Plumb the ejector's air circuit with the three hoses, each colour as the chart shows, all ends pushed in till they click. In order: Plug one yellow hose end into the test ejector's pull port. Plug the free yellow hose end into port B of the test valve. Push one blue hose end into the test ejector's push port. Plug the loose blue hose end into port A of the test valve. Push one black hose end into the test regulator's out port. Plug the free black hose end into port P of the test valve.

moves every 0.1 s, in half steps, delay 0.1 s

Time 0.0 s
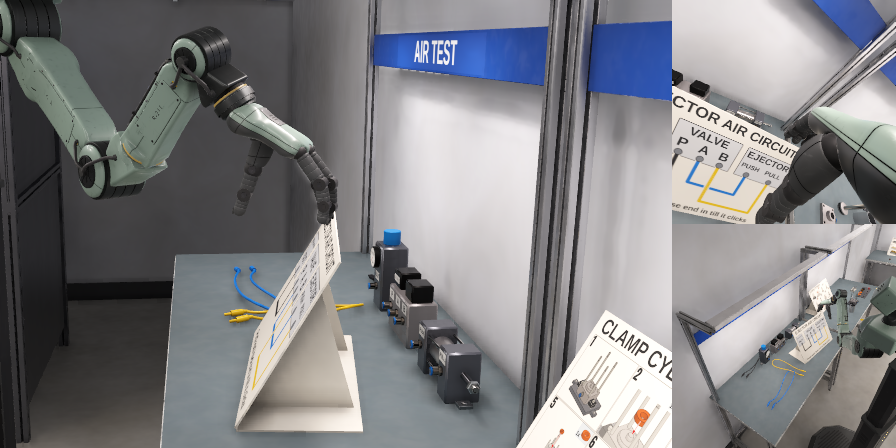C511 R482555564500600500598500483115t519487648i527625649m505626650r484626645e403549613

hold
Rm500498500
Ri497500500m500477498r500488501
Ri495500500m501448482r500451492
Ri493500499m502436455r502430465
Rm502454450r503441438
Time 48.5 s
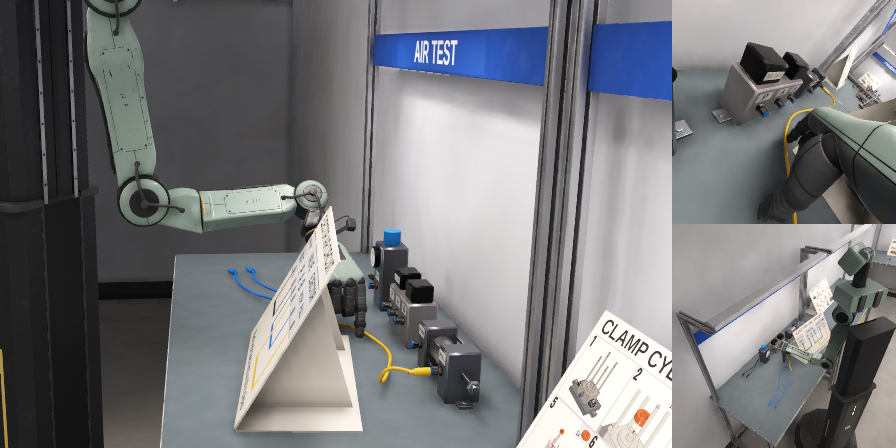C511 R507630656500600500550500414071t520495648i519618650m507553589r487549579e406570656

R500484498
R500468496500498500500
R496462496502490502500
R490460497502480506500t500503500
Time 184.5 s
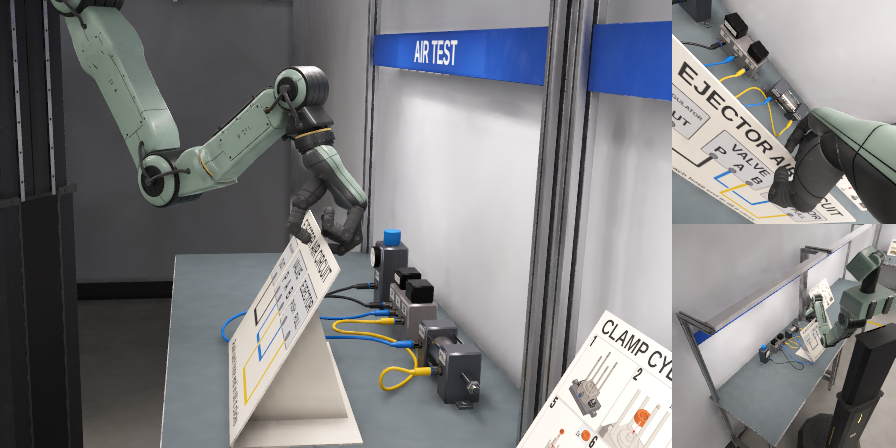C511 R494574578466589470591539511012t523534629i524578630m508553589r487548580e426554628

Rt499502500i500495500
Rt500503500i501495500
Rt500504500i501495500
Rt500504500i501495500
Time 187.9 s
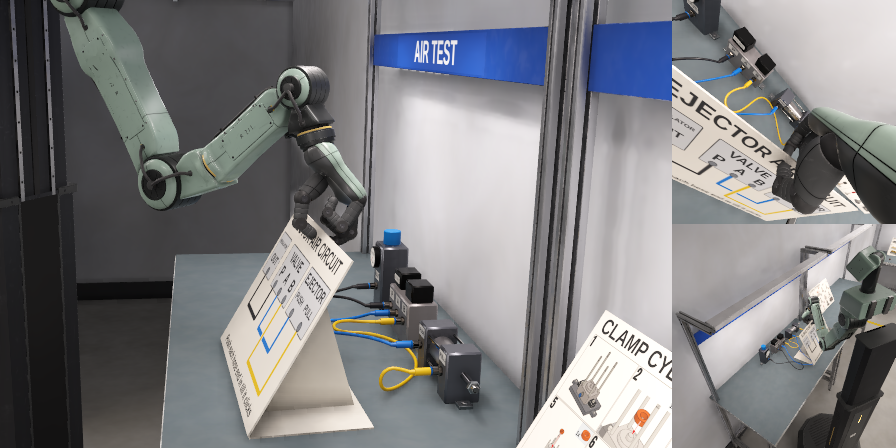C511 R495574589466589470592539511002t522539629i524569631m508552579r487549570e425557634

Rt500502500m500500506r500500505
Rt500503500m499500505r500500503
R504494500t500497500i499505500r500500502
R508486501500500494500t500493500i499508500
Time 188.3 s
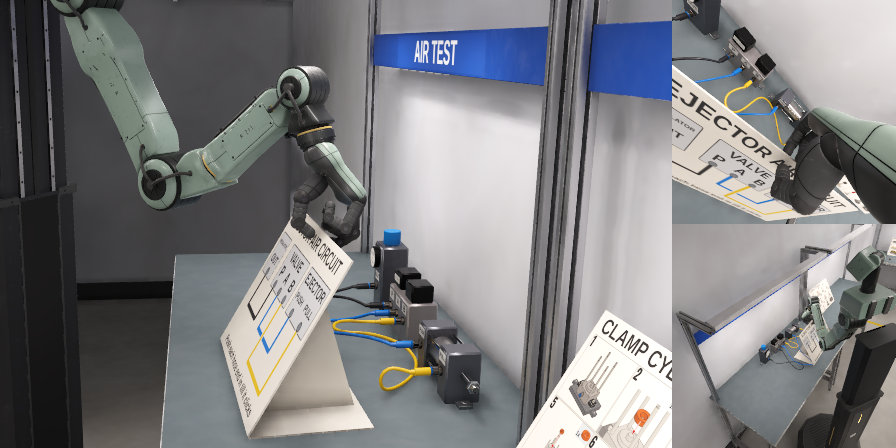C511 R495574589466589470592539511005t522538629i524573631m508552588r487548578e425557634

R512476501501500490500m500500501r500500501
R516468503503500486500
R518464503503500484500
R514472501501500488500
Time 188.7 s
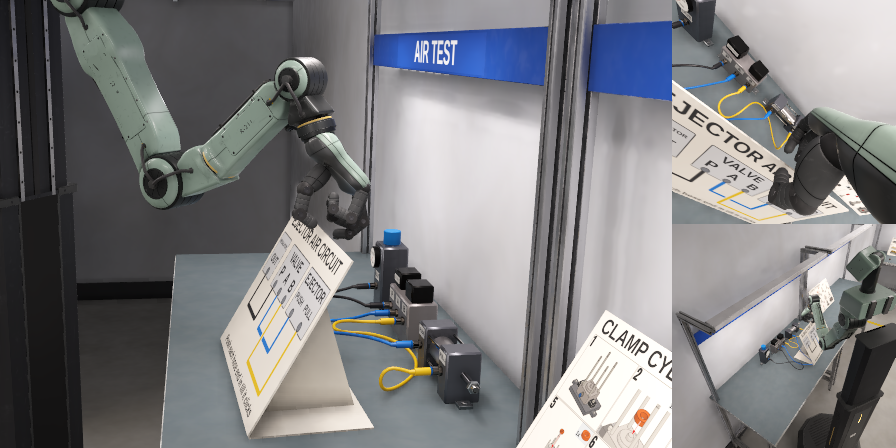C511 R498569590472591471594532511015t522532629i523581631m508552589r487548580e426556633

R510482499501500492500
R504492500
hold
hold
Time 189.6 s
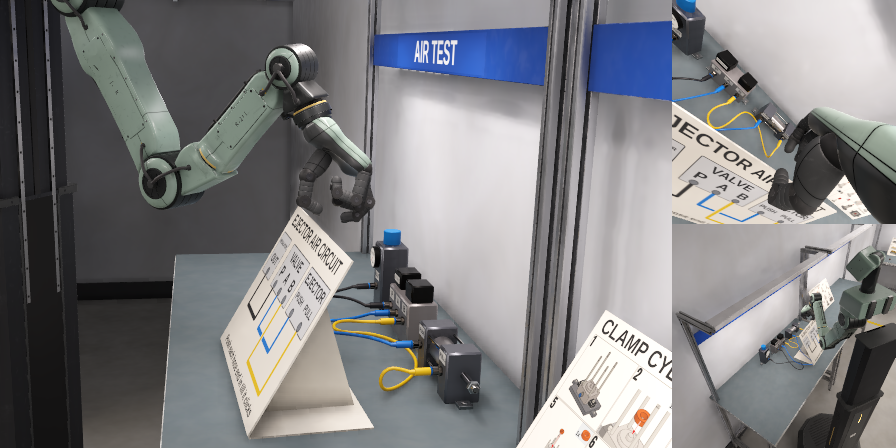C511 R499563591482595473597522510018t522530629i523583631m508552589r487548580e425556632

R469444516512508473500t496489508i498510507
R467440514512510471500t496492509i498507508
R469444514510508471500i499505507
R477456512508506477500t498498503i499502503
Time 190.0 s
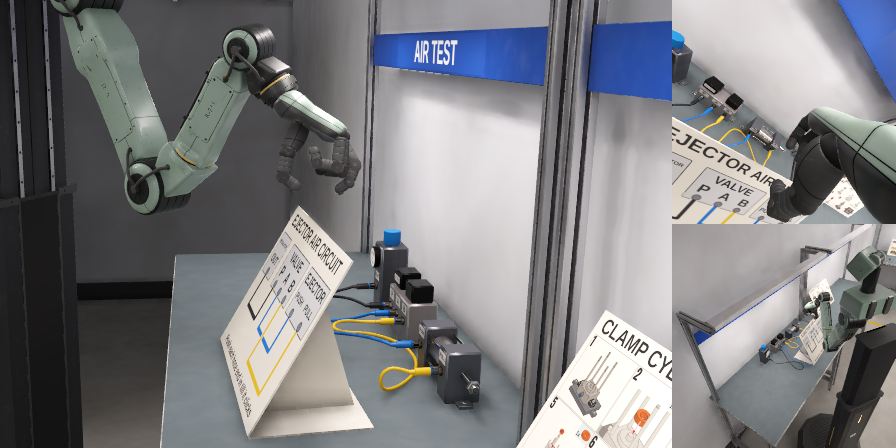C511 R493551594501598481600500505036t519518637i520594638m508552589r487548580e419559631

R485470509507504484500
R494486504t501500500
Rt502500500
R500500500
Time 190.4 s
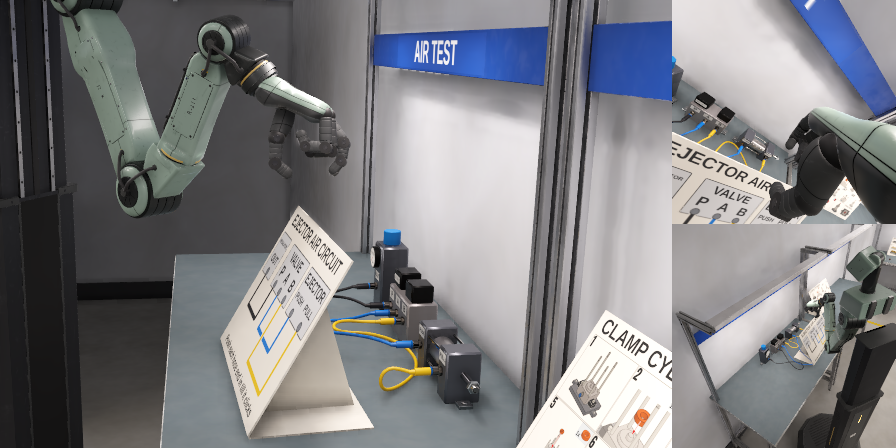C511 R491545596511598485599490503038t518517639i520596640m508552589r487548580e415560631

hold
hold
hold
hold
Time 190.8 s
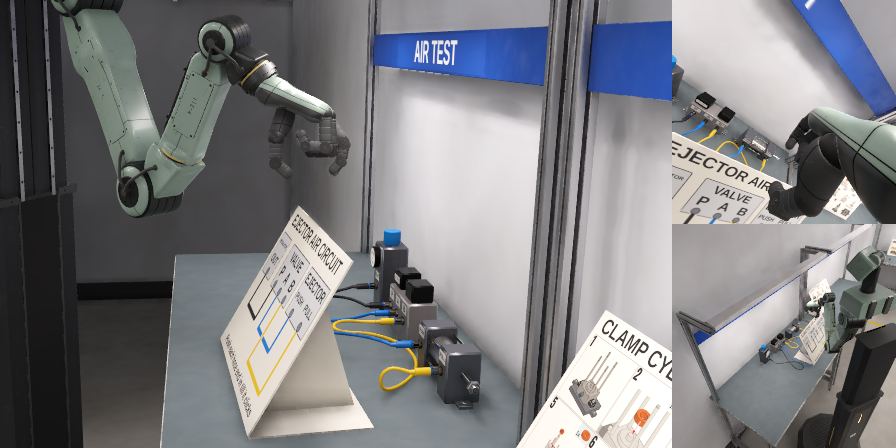C511 R491545596510598485599490503038t519517639i520596640m508552589r487548580e415560631

hold
hold
hold
hold
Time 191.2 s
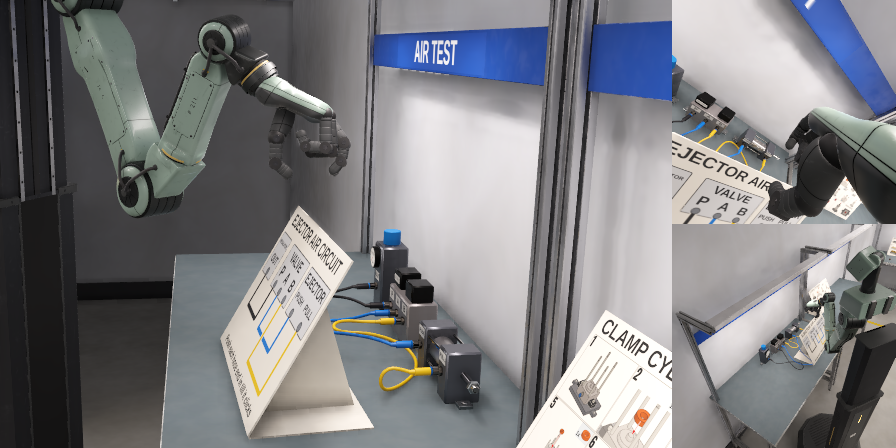C511 R491545596510598485599490503038t519517639i520596640m508552589r487548580e415560631

done
